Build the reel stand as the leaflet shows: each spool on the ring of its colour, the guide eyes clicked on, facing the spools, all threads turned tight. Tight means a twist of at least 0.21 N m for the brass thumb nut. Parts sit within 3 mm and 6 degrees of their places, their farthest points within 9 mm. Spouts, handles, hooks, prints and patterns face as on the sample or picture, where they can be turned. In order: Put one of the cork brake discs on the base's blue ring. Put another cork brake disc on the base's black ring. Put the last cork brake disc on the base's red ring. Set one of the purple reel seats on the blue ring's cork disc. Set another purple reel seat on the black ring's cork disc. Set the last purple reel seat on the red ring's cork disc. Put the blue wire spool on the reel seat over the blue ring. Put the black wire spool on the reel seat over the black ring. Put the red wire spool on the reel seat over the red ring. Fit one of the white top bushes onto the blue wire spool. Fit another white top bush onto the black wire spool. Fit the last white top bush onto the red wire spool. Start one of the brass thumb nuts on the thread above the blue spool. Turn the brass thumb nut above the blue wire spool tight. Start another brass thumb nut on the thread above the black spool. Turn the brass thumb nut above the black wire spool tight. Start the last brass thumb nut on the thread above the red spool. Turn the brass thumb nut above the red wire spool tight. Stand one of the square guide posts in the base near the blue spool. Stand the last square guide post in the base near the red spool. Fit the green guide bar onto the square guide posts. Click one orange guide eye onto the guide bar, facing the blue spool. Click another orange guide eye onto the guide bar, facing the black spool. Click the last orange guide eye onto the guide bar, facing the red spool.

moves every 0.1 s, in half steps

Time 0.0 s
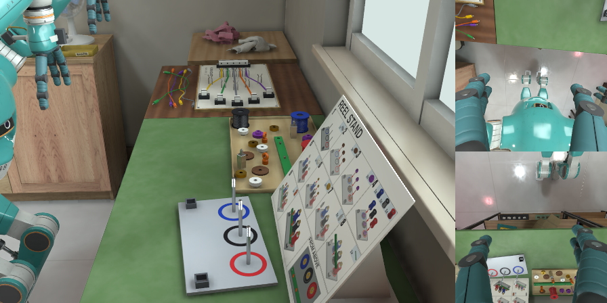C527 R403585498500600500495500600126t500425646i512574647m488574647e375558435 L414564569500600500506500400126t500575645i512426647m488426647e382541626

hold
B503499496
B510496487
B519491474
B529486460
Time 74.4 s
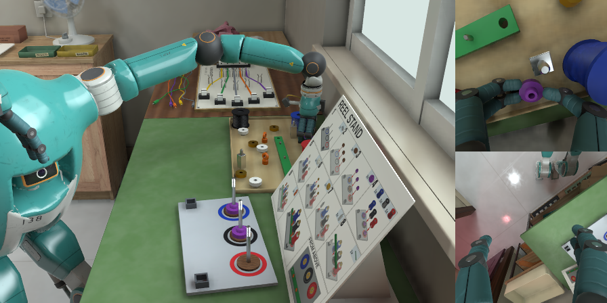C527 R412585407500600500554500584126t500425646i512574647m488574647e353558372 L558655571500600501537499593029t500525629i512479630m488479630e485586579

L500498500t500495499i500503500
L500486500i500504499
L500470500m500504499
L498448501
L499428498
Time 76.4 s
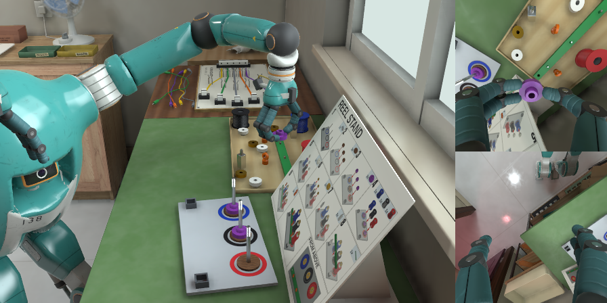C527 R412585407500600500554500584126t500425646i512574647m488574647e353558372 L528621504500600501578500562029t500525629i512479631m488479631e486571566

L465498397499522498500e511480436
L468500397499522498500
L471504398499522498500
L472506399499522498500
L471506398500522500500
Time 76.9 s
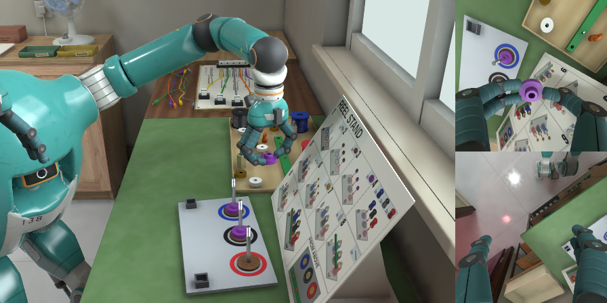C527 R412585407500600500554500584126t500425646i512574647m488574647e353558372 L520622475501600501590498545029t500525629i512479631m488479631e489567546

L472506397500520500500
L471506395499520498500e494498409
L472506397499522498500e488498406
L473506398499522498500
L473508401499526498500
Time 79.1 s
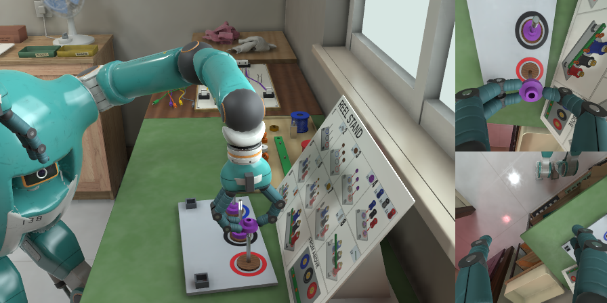C527 R412585407500600500554500584126t500425646i512574647m488574647e353558372 L508632432504600499599496515029t500525629i512479631m488479631e483574504

L500502500
hold
hold
hold
L500512500
L500526500
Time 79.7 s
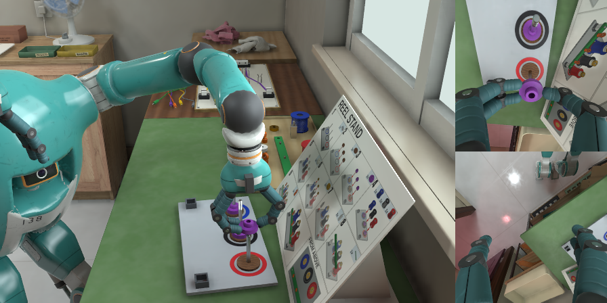C527 R412585407500600500554500584126t500425646i512574647m488574647e353558372 L508633432504600499599496515029t500525629i512479631m488479631e484575504

L500544500
L500558500
L500564500
L500558500
L500544500
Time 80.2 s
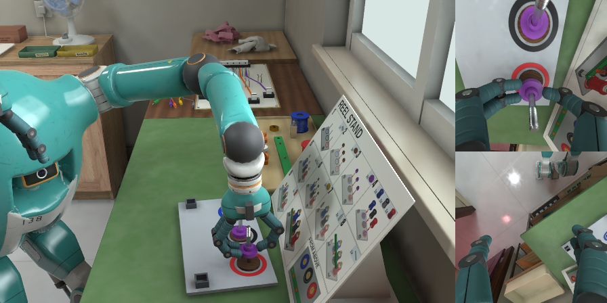C527 R412585407500600500554500584126t500425646i512574647m488574647e353558372 L508647432504600499599496515029t500525629i512479631m488479631e486581504

L500528500
L500514500
hold
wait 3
Lt500498499i500501500m500502499
L500496500t500501500i500501500m500501500
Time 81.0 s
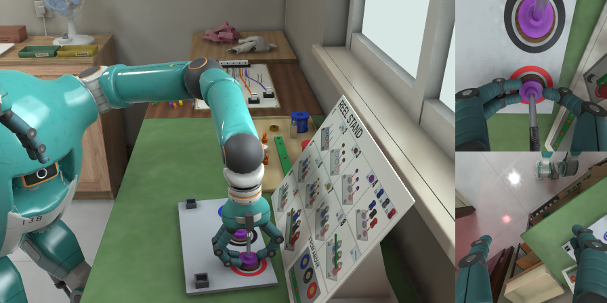C527 R412585407500600500554500584126t500425646i512574647m488574647e353558372 L508652432504600499599496515029t500525629i512479631m488479631e486583504

L500494500t500502500i500498500m500498500
L500492500t500503500i500497500m500497500
L500482500t500503500i500495500m500495500
L500466500t500507500i500491500m500491500
L500442500t500509506i500484510m500484510
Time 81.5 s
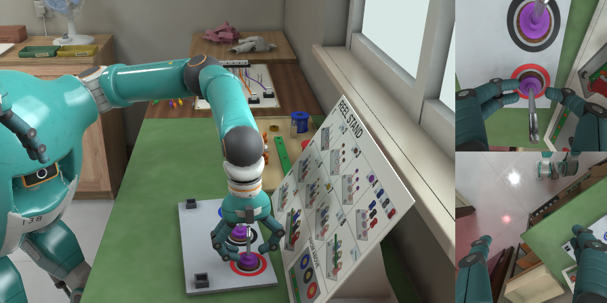C527 R412585407500600500554500584126t500425646i512574647m488574647e353558372 L508647432504600499599496515038t500529629i512474631m488474631e486581504

L500422500t500512512i500485512m500485512
L500404500t500509511
L501400509
L511422543t500502502i500499501e499454536
L524452579t500502501
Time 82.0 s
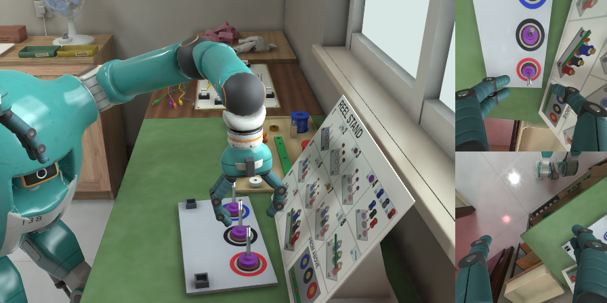C527 R412585406500600500554500584126t500425646i512574647m488574647e353558372 L509624435504600499599496515066t500542642i512459643m488459643e484570507

L532482603501500502500t500500499
L533500607t500500499
L530508607
L530508607
L531508606
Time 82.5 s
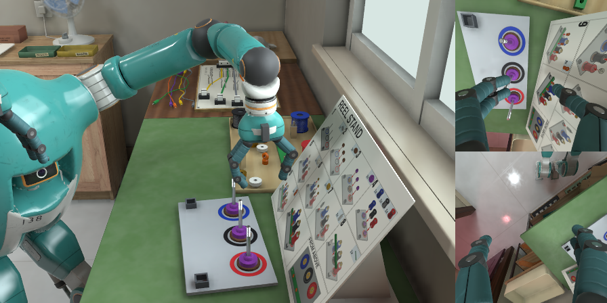C527 R412585407500600500554500584126t500425646i512574647m488574647e353558372 L517623464504600499599496515066t500542641i512459643m488459643e490568535

L531508606501500502500
L531508606e494504584
L530506607
L529506605501500502500
L531508606
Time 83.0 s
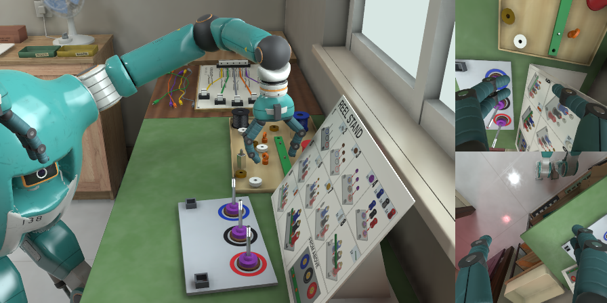C527 R412585407500600500554500584126t500425646i512574647m488574647e353558372 L525625494503600499599497515066t500542641i512459643m488459643e488571559

L531508606
L531506606
L531506606
L531508606501500502500
L531508606
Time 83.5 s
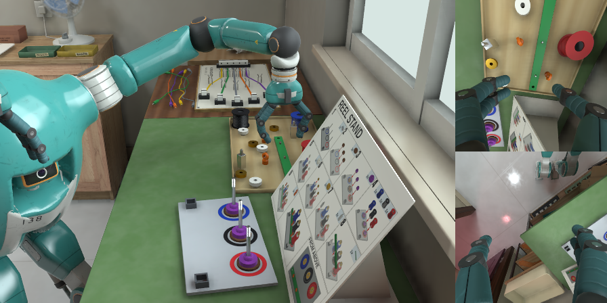C527 R412585407501600500554500584126t500425646i512574647m488574647e353558372 L534626523502600499599498515066t500542641i512459643m488459643e482576578

L531508606
L531506606
L531506606
L531508606503500501500
L531508606
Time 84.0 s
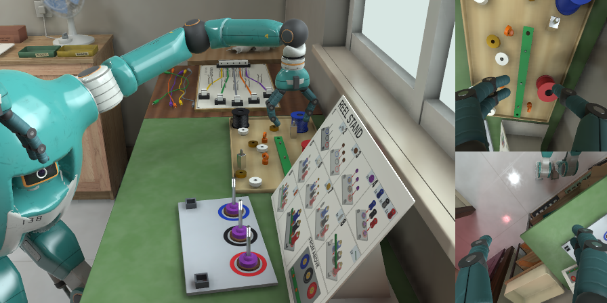C527 R412585407500600500554500584126t500425646i512574647m488574647e353558372 L542628549501600499599499515066t500542641i512459643m488459643e477580587

L531508606
L530508607
L531508606e501498497
L531510601
L526512585
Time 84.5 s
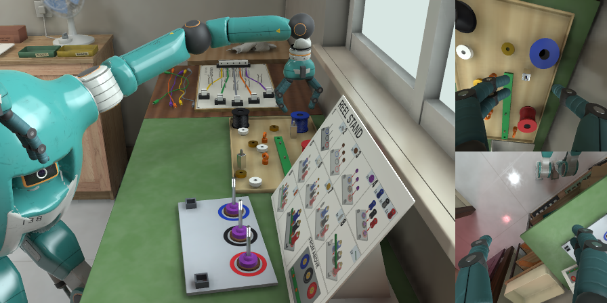C527 R412585407500600500554500584126t500425646i512574647m488574647e353558372 L551631581501600500599500515066t500542641i512459643m488459643e477580588

L521520570
L512522542
L505520518501500502500
L502512506
hold
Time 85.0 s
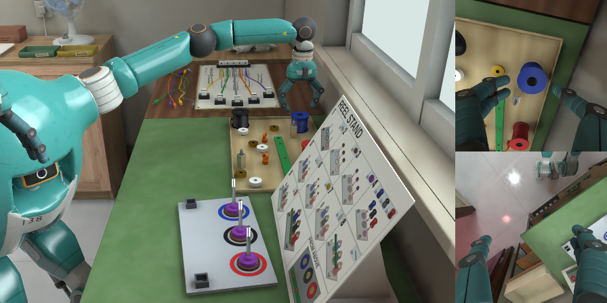C527 R412585407500600500554500584126t500425646i512574647m488574647e353558372 L553635592500600500599500515066t500542641i512459643m488459643e479582585

hold
hold
hold
L501516497
L501534497
L502542499
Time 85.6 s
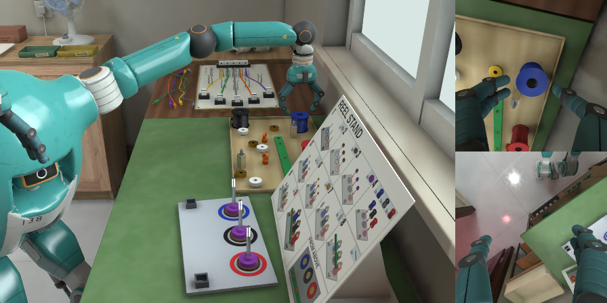C527 R412585407500600500554500584126t500425646i512574647m488574647e353558372 L554639591500600500599500515066t500542641i512459643m488459643e479583586

L500542500
L499536498
L500526500
L500514500
L500504500
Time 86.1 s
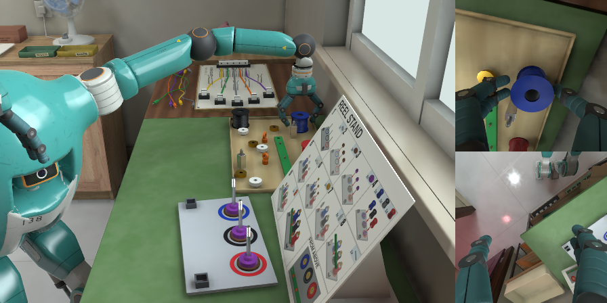C527 R412585407500600500554500584126t500425646i512574647m488574647e353558372 L554647591500600500599500515066t500542641i512459643m488459643e479585586

hold
hold
L500500500t500497497i500504494m500504494
L500502500t500492492i500512488m500512488
Lt500488489m500512489
Li500510493m500511493
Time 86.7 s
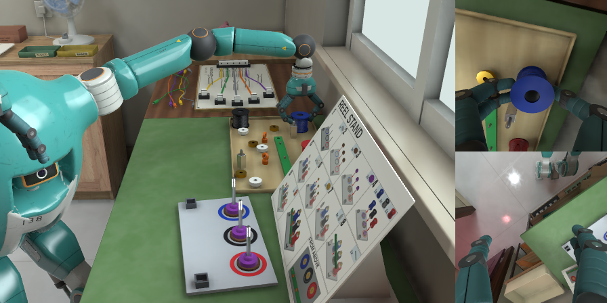C527 R412585407500600500554500584126t500425646i512574647m488574647e353558372 L554648591500600500599500515046t500533633i512470632m488470632e479585586

Li500502497m500502497
Lt500500504i500498500m500498500
Lt500502508i500501500m500501500
Lt500497506i500505499m500505499
Lt500494503
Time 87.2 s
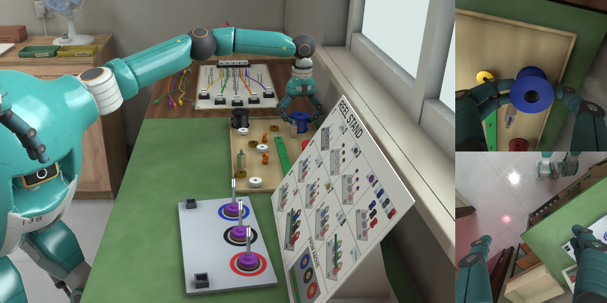C527 R412585407500600500554500584126t500425646i512574647m488574647e353558372 L554648591500600500599500515045t500533638i512471631m488471631e479585586

Lt500492498i500510496m500510496
L500498500t500490492
L500488500t500490489
L500472500i500507498m500507498
L500448500
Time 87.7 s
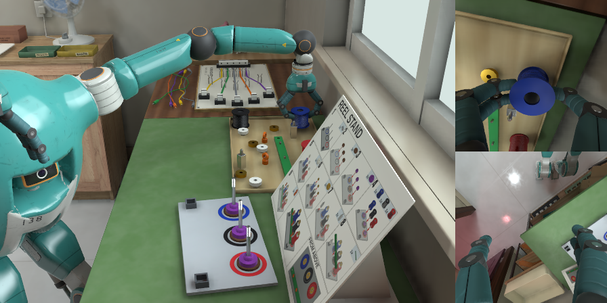C527 R412585407500600500554500584126t500425646i512574647m488574647e353558372 L554643591500600500599500515042t500533632i512474630m488474630e479584586

L499426498t500490495
L493414485
L485410469
L474428443
L463452419
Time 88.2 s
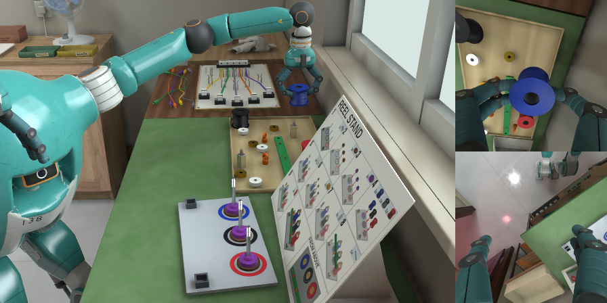C527 R412585407500600500554500584126t500425646i512574647m488574647e353558372 L549622582500600500599500515042t500533632i512473630m488473630e477580587

L457472406t500491497
L456486405
L455494403
L454498401
L456498400
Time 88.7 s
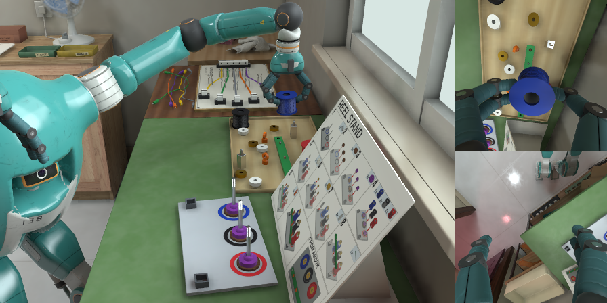C527 R412585407500600500554500584126t500425646i512574647m488574647e353558372 L537619555500600501599499515042t500533632i512473630m488473630e474579591

L457496402e506486487
L454496401
L454496401t500491498i500508497m500508497
L455498403
L457496402
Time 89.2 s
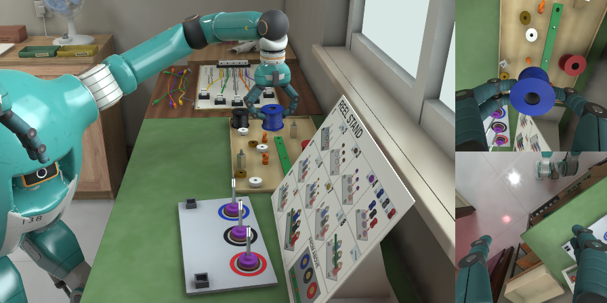C527 R412585407500600500554500584126t500425646i512574647m488574647e353558372 L525618528500600501599499515042t500534632i512474630m488474630e477576585

L455496403e519480459
L455496403e519476452
L455496403e521476447
L457496402
L457496402
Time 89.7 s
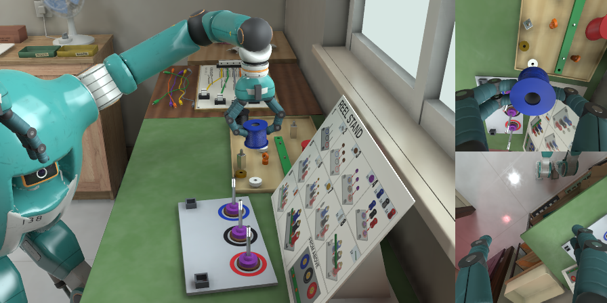C527 R412585407500600500554500584126t500425646i512574647m488574647e353558372 L514618504500600501599499515042t500534633i512474630m488474630e483570571

L455498403
L457498406
L460500411e511480427
L466510427e506484439
L475518445
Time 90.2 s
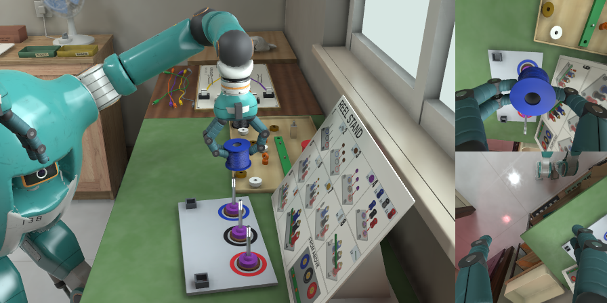C527 R412585407500600500554500584126t500425646i512574647m488574647e353558372 L502619478500600501599500515042t500534633i512474630m488474630e487565552

L486520471
L497516492
hold
hold
hold
hold
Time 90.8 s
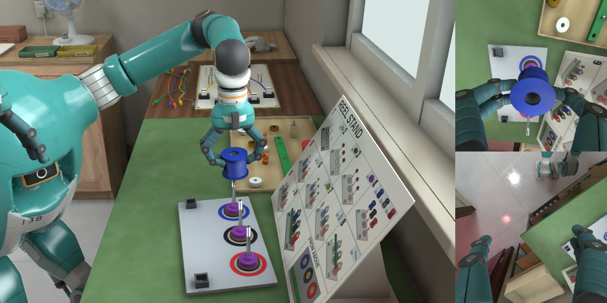C527 R412585407500600500554500584126t500425646i512574647m488574647e353558372 L502622476500600500599500515042t500534633i512474630m488474630e488566549

hold
L497510499498502504500i500508496m500508496
L494524499498502508500
L496540500497500507500
L497550499
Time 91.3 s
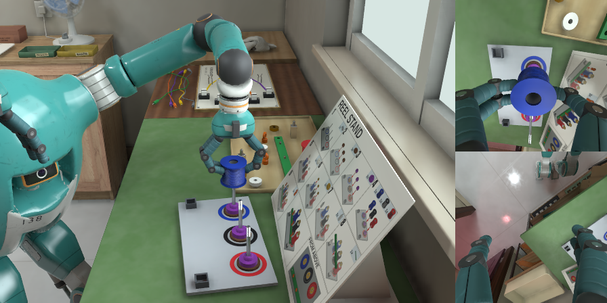C527 R412585407500600500554500584126t500425646i512574647m488574647e353558372 L501628476496600499599504514042t500534633i512475629m488475629e489568550

L500560500500500500500
L500564500
L500552500
L500534500
L500522500e501502497
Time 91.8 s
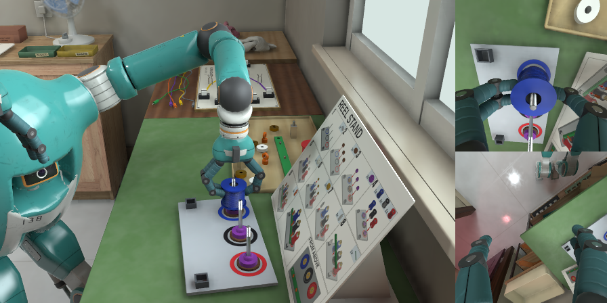C527 R412585407500600500554500584126t500425646i512574647m488574647e353558372 L501642476496600499599504514042t500534633i512475629m488475629e491574550

L501518502
hold
L500502500
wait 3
Lt500490497
Lt500495499i500503499m500504499
L500498500t500500501i500500501m500500501
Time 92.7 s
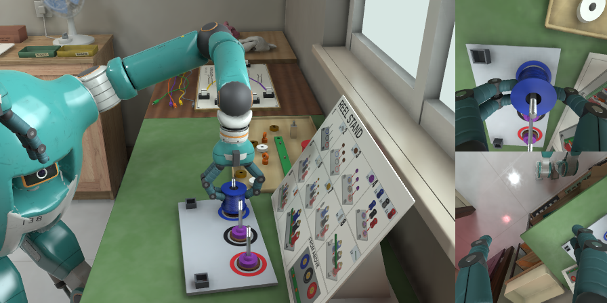C527 R412585407500600500554500584126t500425646i512574647m488574647e353558372 L501643476496600499599504514043t500535633i512475629m488475629e491574549

L500496500t500501501i500498500m500498500
L500492500t500503504i500497500m500497500
L500480500t500503505i500496500m500496500
L500464500t500508509i500488511m500488511
L500442500t500507509i500492511m500491511
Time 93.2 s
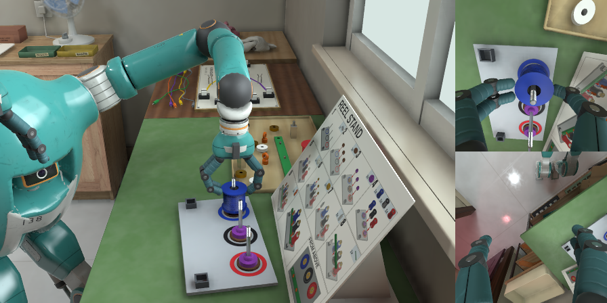C527 R412585407500600500554500584126t500425646i512574647m488574647e353558372 L501638476496600499599504514059t500542641i512466635m488466635e491572550

L500426504t500505506
L502424529t500501501i500496505m500496505
L504436559t500499497i500496503
L505464587t500497496m500497502e478494578
L506492603
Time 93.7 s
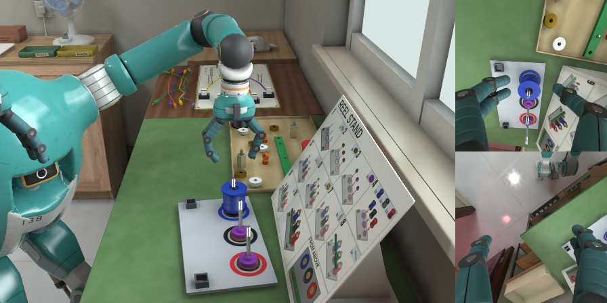C527 R412585407501600500554500584126t500425646i512574647m488574647e353558372 L502622490497600499599504514066t500543642i512459642m488459643e486568561

L506506610502500499500
L506510610
L506510610
L506512610
L507512609502500499500
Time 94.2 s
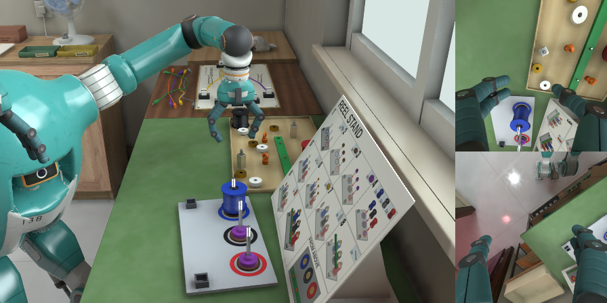C527 R412585407500600500554500584126t500425646i512574647m488574647e353558372 L503625521497600499599503514065t500542642i512459642m488459643e476576587

L507510609
L507510609502500499500
L507510609
L506512610502500499500
L507510609
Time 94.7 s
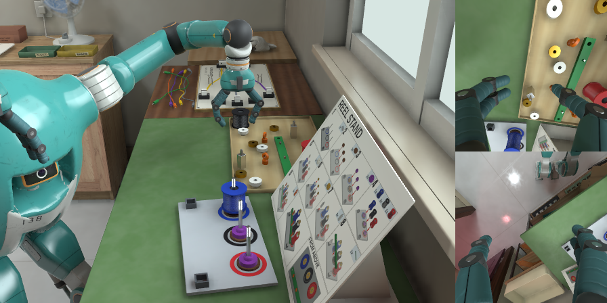C527 R412585407500600500554500584126t500425646i512574647m488574647e353558372 L505628551498600499599502514065t500542642i512459642m488459643e460585605

L507510609e440526540
L506510607502500499500e442520535
L506512610e438502530
L506512610e440492524
L506512607501500497500e450496518
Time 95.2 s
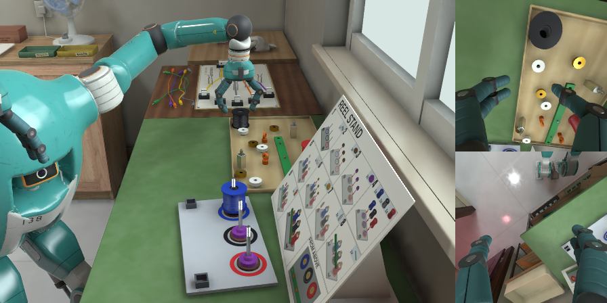C527 R412585407500600500554500584126t500425646i512574647m488574647e353558372 L506631581499600500599501514065t500542642i512459642m488459643e443588614

L509512603502500496500e456492513
L506518591
L504522571
L503522543
L502520518
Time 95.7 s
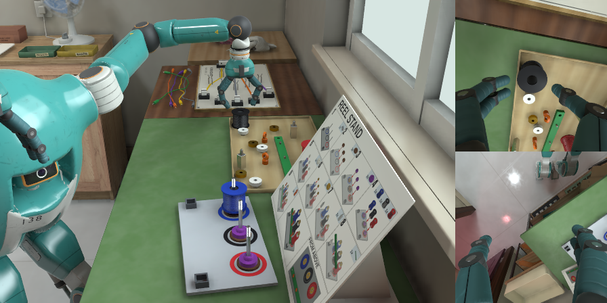C527 R412585407500600500554500584126t500425646i512574647m488574647e353558372 L508636600500600500599500514065t500542642i512459642m488459643e436587616

L500512504
hold
hold
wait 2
L501514497
L501528497
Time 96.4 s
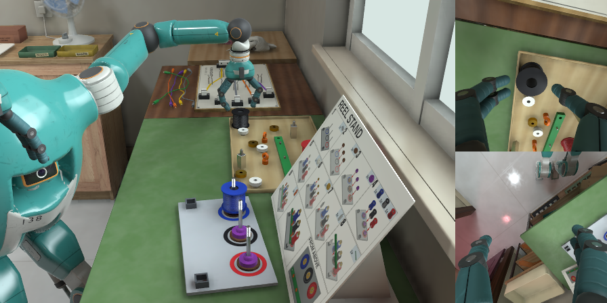C527 R412585407500600500554500584126t500425646i512574647m488574647e353558372 L508637600500600501599500514065t500542642i512459642m488459643e435587616

L500536500
L500538500e497510502
L500532500
L500522500
L500512500
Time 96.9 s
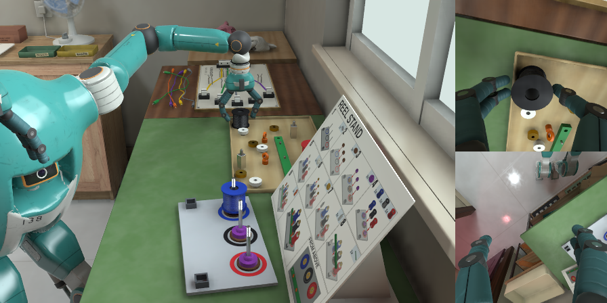C527 R412585407500600500554500584126t500425646i512574647m488574647e353558372 L508647600500600501599500514065t500542642i512459642m488459643e435588616

hold
hold
hold
Lt500496495i500508489m500508489
L500502500t500489489i500512488m500512488
Lt500489489i500511490m500511490
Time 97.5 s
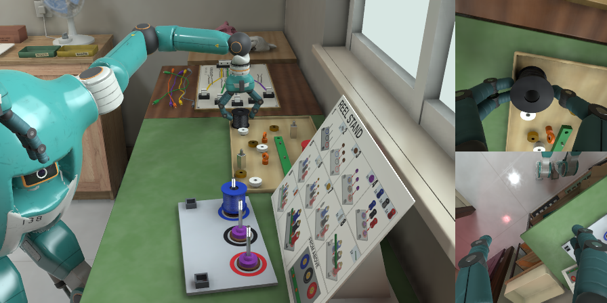C527 R412585407500600500554500584126t500425646i512574647m488574647e353558372 L508647600500600501599500514049t500535635i512469633m488469633e435588616

Lt500492492i500509496m500509496
Lt500499501i500502499m500497500
Lt500502507i500504498m500499500
Lt500499507i500505497m500502499
Lt500493503i500507497m500506498
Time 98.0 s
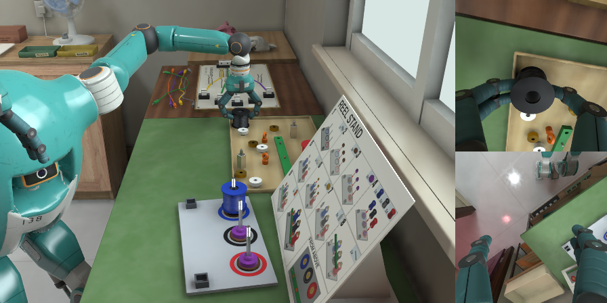C527 R412585407500600500554500584126t500425646i512574647m488574647e353558372 L508647600500600501599500514045t500534638i512473630m488471631e435588616

Lt500491500
Lt500490495i500509499m500508497
L500498500t500490491i500510499
L500488500t500490491
L500472500t500490492
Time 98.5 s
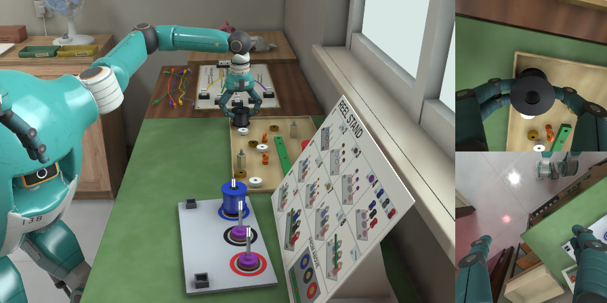C527 R412585407500600500554500584126t500425646i512574647m488574647e353558372 L508646600500600501599500514042t500533634i512474631m488473630e435588616

L500450500m500506498
L499430498e508496497
L499416484e510494496
L500412467e518480491
L499428439e520470487
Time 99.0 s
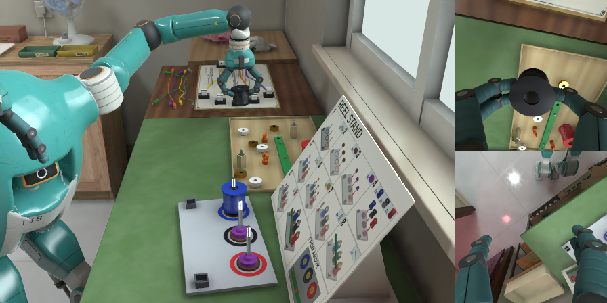C527 R412585407500600500554500584126t500425646i512574647m488574647e353558372 L508625595500600501599499514042t500533632i512474631m488473630e437585615

L498452414e529478486
L496474401e538492485
L496486396
L497494395
L497496395497498499500
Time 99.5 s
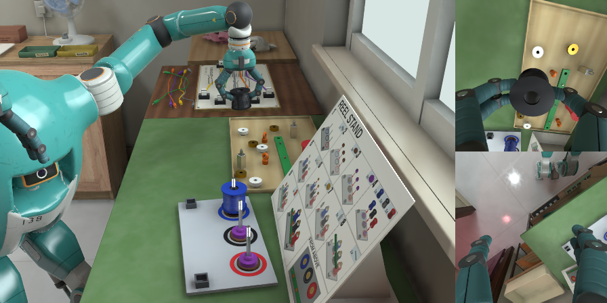C527 R412585407500600500554500584126t500425646i512574647m488574647e353558372 L507620567500600501599499514042t500533632i512474631m488473630e447581611

L497496395
L497496395
L497496395
L497496395
L498496397
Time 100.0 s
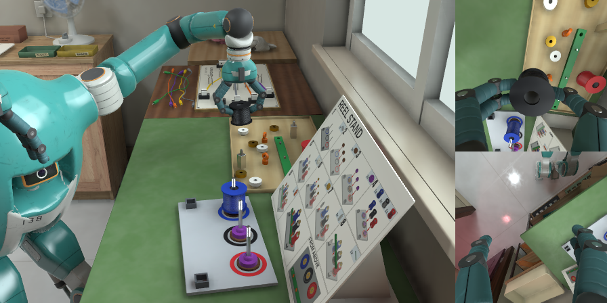C527 R412585407500600500554500584126t500425646i512574647m488574647e353558372 L506619539501600500599499515042t500533632i512474631m488473630e464579600

L496496396
L496496396
L498496397e558492428
L498496397499500498500e552488422
L496496396e547490418
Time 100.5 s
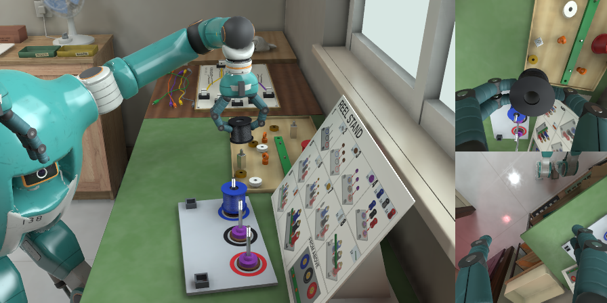C527 R412585407500600500554500584126t500425646i512574647m488574647e353558372 L506619510501600500599499515042t500533632i512474631m488473630e481578581

L496498396
L497496395
L498496397
L497496395
L497496395499500498500
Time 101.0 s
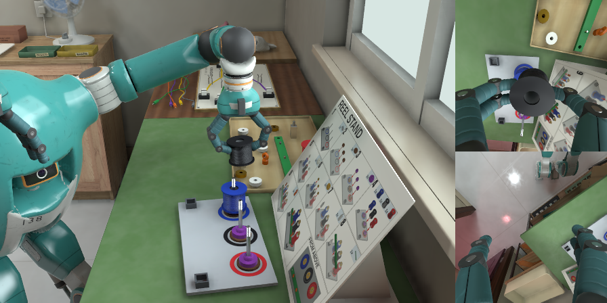C527 R412585407500600500554500584126t500425646i512574647m488574647e353558372 L505618481501600500599499515042t500533632i512474631m488473630e491577555

L497496395
L497498398e503492401
L497502405e496490408
L498510423499500498500
L500518443
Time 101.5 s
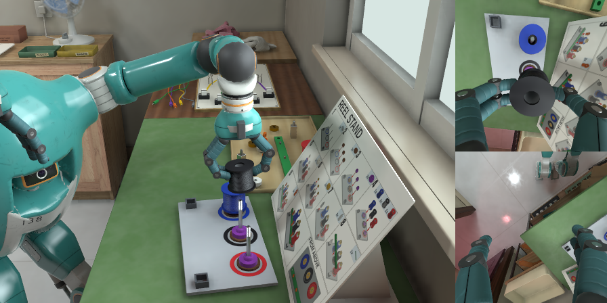C527 R412585406500600500554500584126t500425646i512574647m488574647e353558372 L504619456502600500599498515042t500533632i512474631m488473630e492576529

L500518469
L499514491
L500508500
hold
hold
hold
